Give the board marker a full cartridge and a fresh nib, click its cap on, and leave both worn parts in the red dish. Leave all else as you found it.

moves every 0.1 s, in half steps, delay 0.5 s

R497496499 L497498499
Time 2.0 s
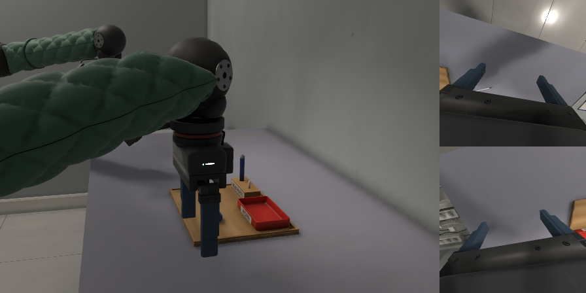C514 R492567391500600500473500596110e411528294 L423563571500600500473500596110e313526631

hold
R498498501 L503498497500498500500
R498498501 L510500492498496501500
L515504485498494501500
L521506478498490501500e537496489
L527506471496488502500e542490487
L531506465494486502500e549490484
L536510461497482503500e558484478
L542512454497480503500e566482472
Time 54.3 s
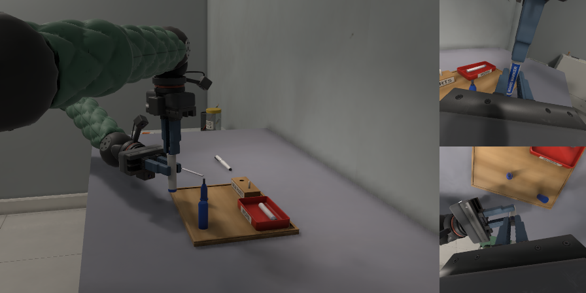C514 R474564481501600499570498429011e441508359 L475573480571500429429500429018e356538610

hold
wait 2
R503496503499500498504e503500516
R529502523500500500500e508508540
R555510544e513516568
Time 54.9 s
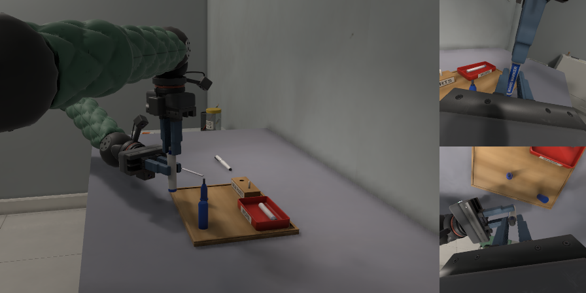C514 R474564481501600499570498429030e441508359 L475572480571500429429500429018e356538610

R568520554
R567524550502500499500
R544550533503500501500
R521572515
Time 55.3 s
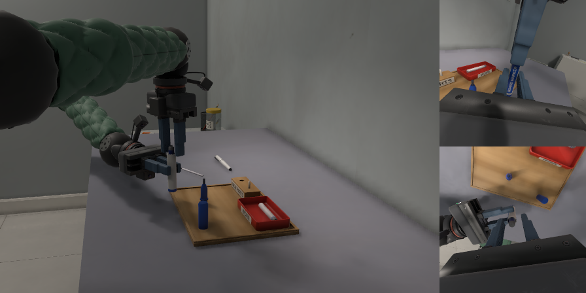C514 R475564482502600499571498429036e441507359 L475573480571500429429500429018e356538611

R505556502
R499524498
hold
hold
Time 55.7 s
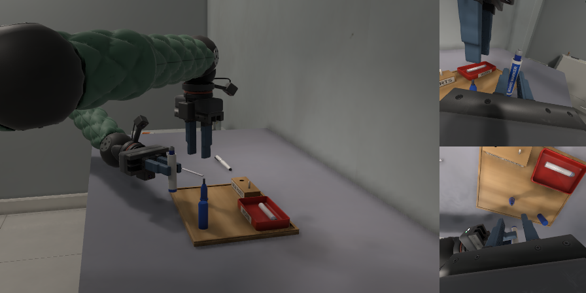C514 R489569493500600499570499429036e443510373 L475573480571500429429500429018e356538611

R499498498
hold
hold
hold
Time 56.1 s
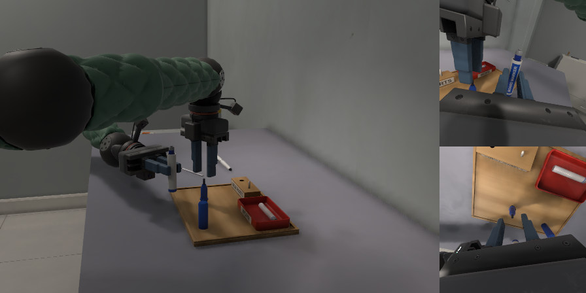C514 R490580494500600500570500429036e444516376 L475573480571500429429500429018e356538610

hold
hold
R499514498500500500494
R499532498
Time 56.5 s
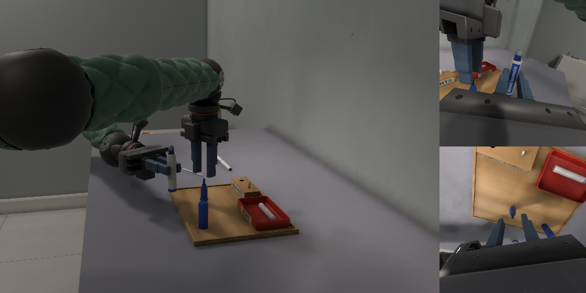C514 R491580494500600500571500429036e444517376 L475573480571500429429500429018e356538611

R498540496
R498538496
R497538499
R497536499
R499522498
R499508498
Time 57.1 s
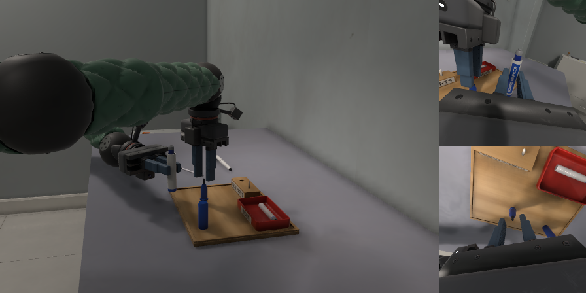C514 R491584494500600500571500429030e445519376 L475573480571500429429500429018e356538611

hold
hold
R498496496502500499470
hold
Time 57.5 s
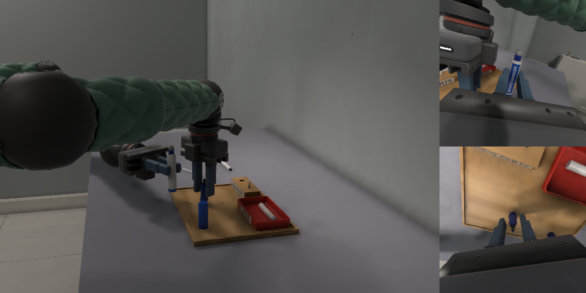C514 R490593494500600500571500429030e445523376 L475573480571500429429500429018e356538611

hold
hold
hold
hold
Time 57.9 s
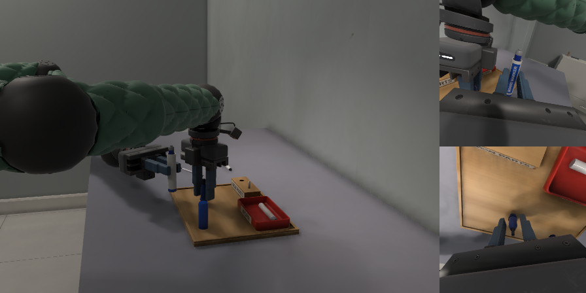C514 R490594494500600500571500429030e445524376 L475573480571500429429500429018e356538611

R499490498
R497476499
R494446496
R490420491e498468505
R486408487498500501500e495458504
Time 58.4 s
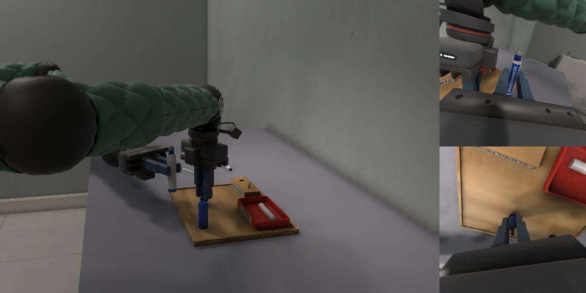C514 R490594494500600500571500429016e445524375 L475573480571500429429500429018e356538611

R483404485
R480408484
R477412481
R467420473
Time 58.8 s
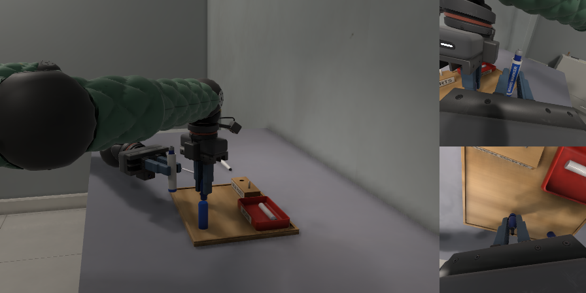C514 R490586493501600500570500429016e445519374 L475573480571500429429500429018e356538611

R455428465499500498500
R445444458
R442462455498500501500
R462484471
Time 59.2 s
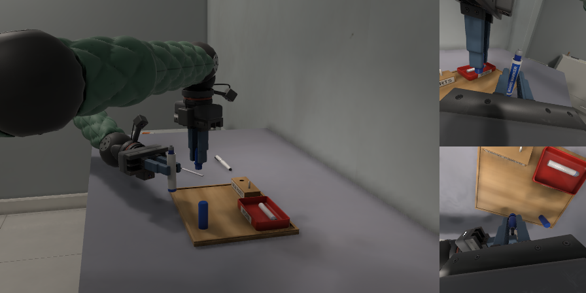C514 R487569491500600500571499429016e443511372 L475573480571500429429500429018e356538611

R487502490
hold
hold
hold
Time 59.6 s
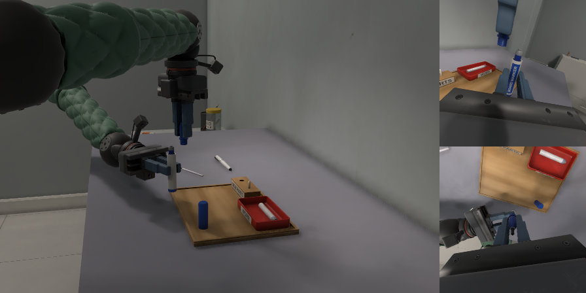C514 R478554484502600499570498429016e440503363 L475572480571500429429500429018e356538611

hold
hold
hold
hold
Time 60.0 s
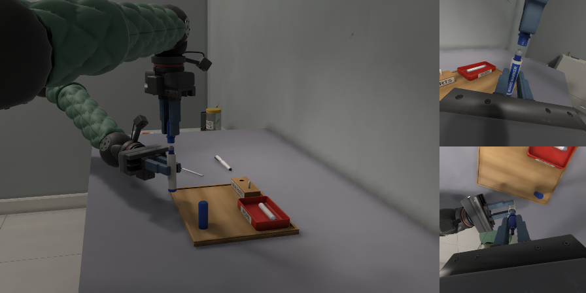C514 R473554481501600498571498429016e440503359 L475573480571500429429500429018e356538611

hold
hold
R498504501502464499500
R498512501502428499500e508524508
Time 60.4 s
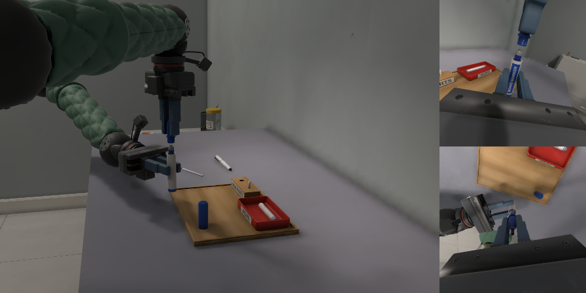C514 R473553481501600498570498429016e440503359 L475573480571500429429500429018e356538611

R499522498500418500500e508528510
R499526498500416500500e509530511
R499520498498416501500
R499510498498416501500
R497504499500416500500
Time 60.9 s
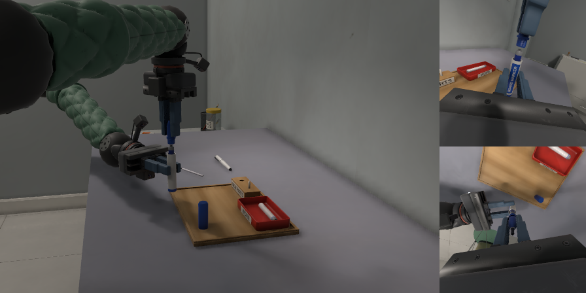C514 R473555481501600499582499443016e440504359 L475572480571500429429500429018e356538611

R497502499500416500500
R499500498498414501500
R499498498498414501500e505516511
R499498498500418500500
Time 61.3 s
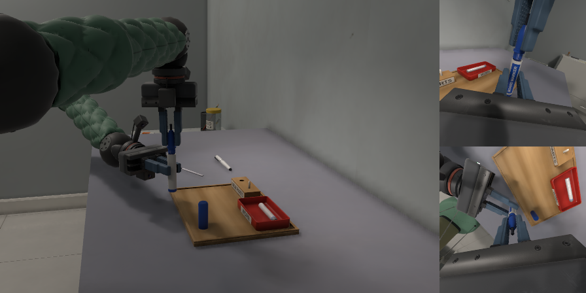C514 R473559481501600499600499503016e441508359 L475573480571500429429500429018e356538611

R499498498500416500500
R497502499498416501500
R498506501498416501500
R498508501498414501500e505516511
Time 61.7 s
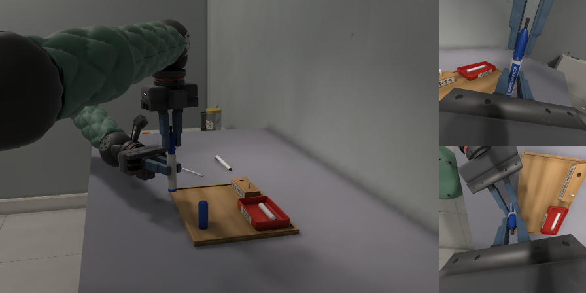C514 R474560481501600499579500562016e442512359 L475573480571500429429500429018e356538611

R499506498498422501500
R497500499500452500500
R497500499500480500500
hold
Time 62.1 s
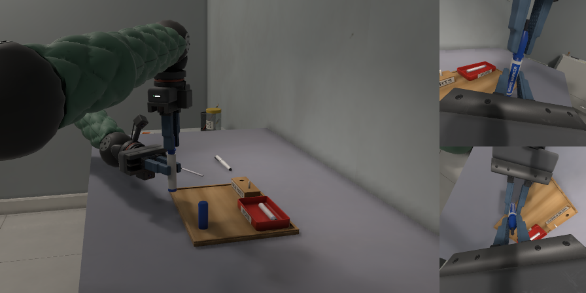C514 R474561481501600499519501598016e442515359 L475573480571500429429500429018e356538611

hold
R498500496502546499500
R498498496502592499500
R499500498502612499500
